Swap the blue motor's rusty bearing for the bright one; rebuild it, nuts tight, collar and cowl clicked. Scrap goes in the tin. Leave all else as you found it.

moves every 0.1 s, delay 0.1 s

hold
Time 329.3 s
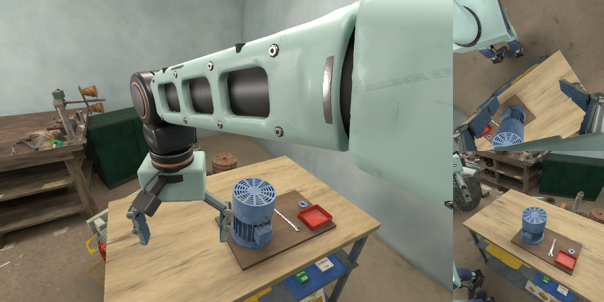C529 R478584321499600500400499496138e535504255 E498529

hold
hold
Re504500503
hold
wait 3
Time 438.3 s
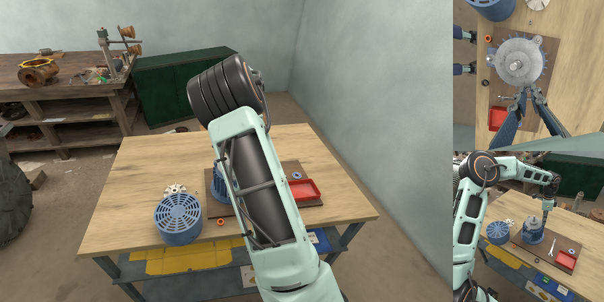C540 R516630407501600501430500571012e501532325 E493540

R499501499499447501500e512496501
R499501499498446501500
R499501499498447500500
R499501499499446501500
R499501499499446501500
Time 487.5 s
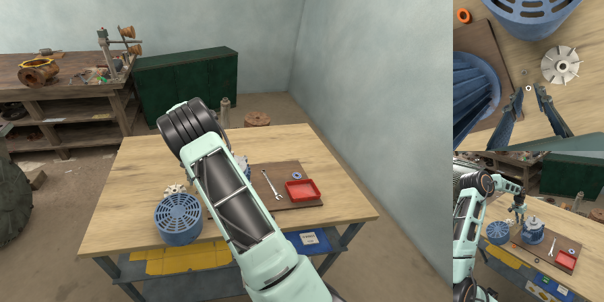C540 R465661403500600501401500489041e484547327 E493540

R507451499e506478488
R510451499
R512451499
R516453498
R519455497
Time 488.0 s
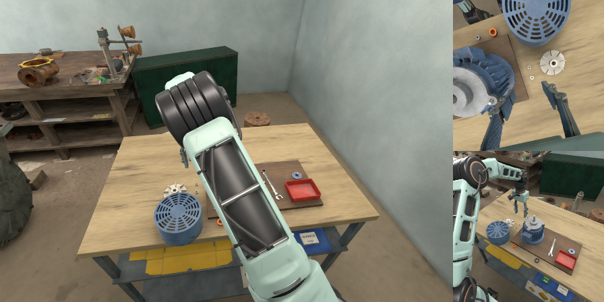C540 R469636403500600501401500489068e488537322 E493540

R522457496
R527458496
R532462495499500500500
R536467494
R541474493
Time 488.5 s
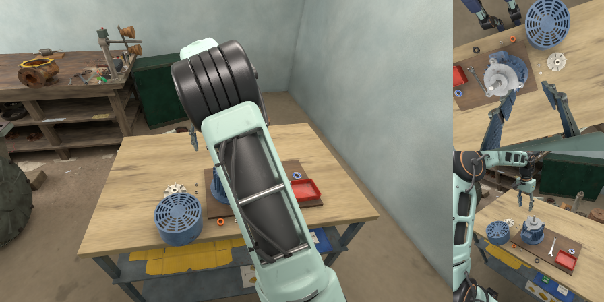C540 R484611400500600501401500489068e499523314 E493540

R542483493
R535496494
R525508496e505497498
R513514497e499500501
R504513499
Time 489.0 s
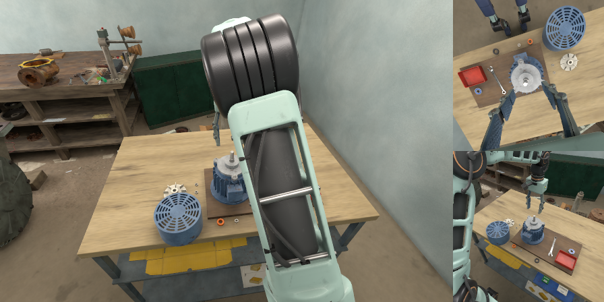C540 R503608397500600500401500489068e505519312 E493540

R500507500
R500503500
hold
hold
hold
R500507500
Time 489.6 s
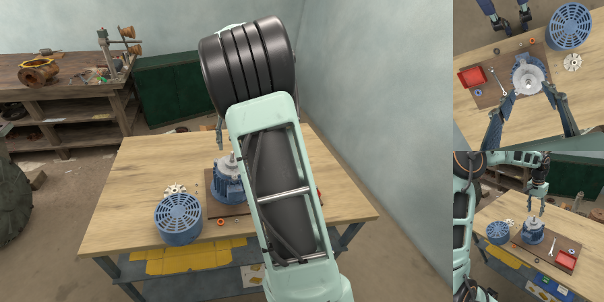C540 R503611397500600500401500489068e505519312 E493540

R500516500
R500528500
R500536500
R500534500
R501527500
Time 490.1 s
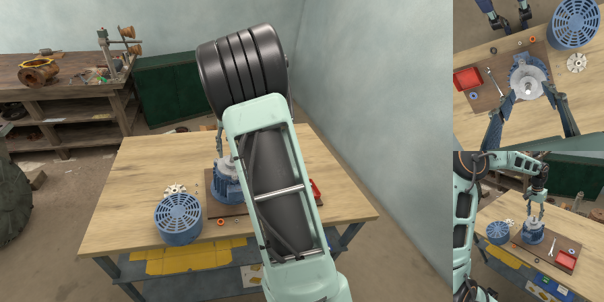C540 R503623397500600500401500489068e503523316 E493540

R500517500
R500511499
hold
hold
hold
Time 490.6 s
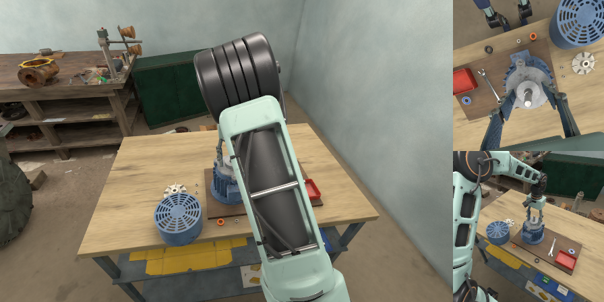C540 R503631397500600500401500489068e503524317 E493540

R500500501500500500460
R500500501500500500460
R500500500500500500460
R500500500500500500460
R500500500500500500490
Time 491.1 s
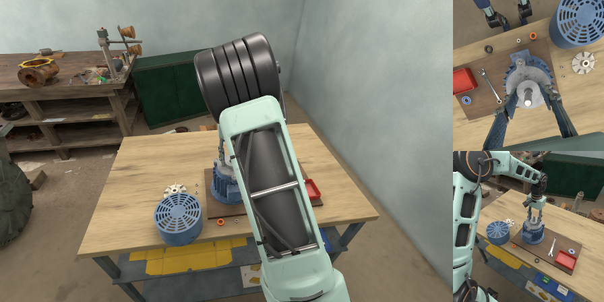C540 R503631397500600500401500489053e503524317 E493540

R500500500500500500490
R500500500500500500490
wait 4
R500494500
R500486500
R500473500
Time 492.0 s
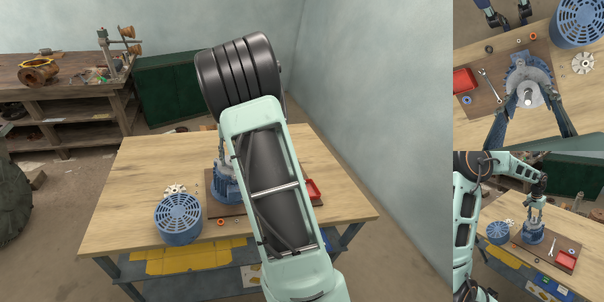C540 R503628397500600500401500489053e503523316 E493540

R499463500
R499459500
R499460499
R490460497
R479462493e494494487
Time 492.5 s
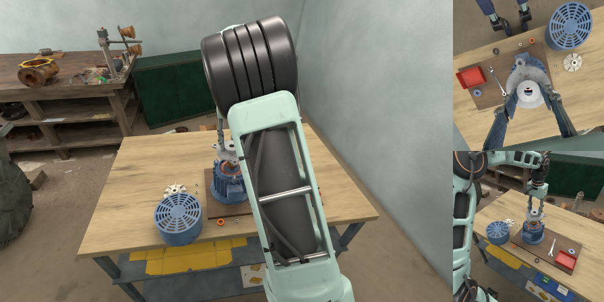C540 R501607396500600500401500489053e505518311 E493540

R467468489
R458475485
R454481484
R452486483
R452492483
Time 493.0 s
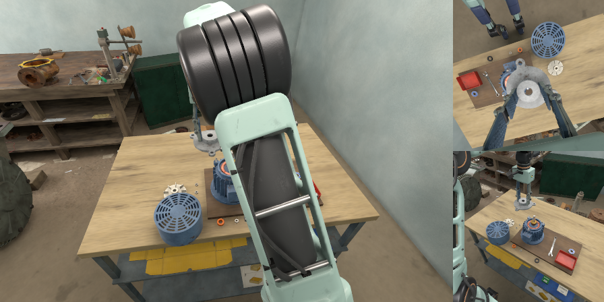C540 R479595389500600500401500489053e500516304 E493540

R450497482
R450502482
R451506483
R452510483
R453514483
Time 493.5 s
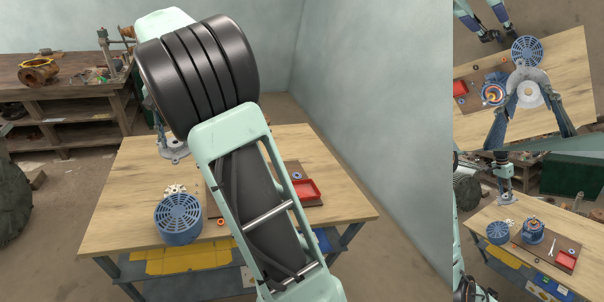C540 R453596379500600500401500489053e491519300 E493540

R455521483
R457525485e477513496
R460529486
R463534486
R468538488501500500500
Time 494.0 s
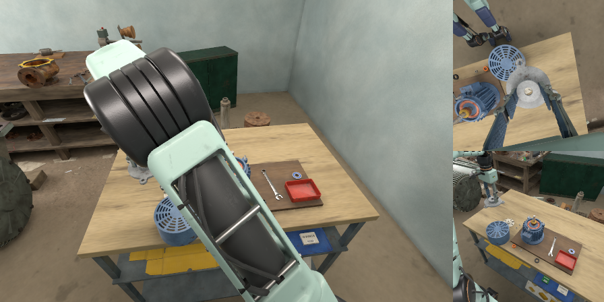C540 R430611371500600500401500489053e479526300 E493540

R470541489
R474543490
R479545492
R484547494
R487549495
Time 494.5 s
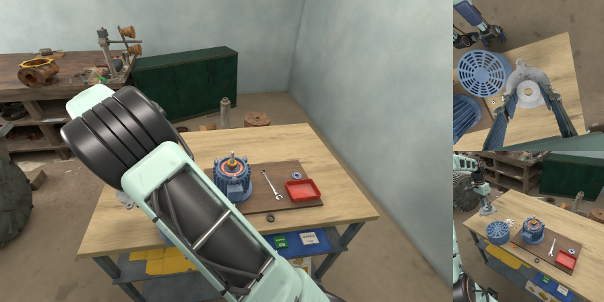C540 R417636366501600500401501490053e468537301 E493540

R490550495
R493550497
R496545498
R498536499
R500525500e493514502
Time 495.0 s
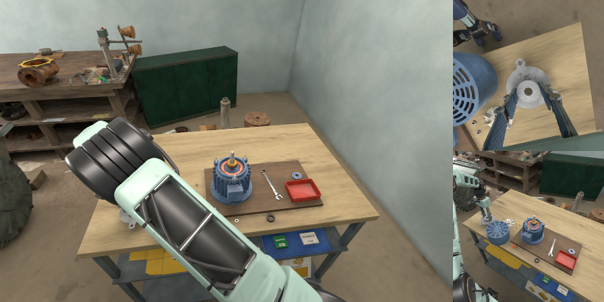C540 R413661364500600500401500490053e462549305 E493540

R500516500
R500507500
hold
hold
R500501500500500500515
hold
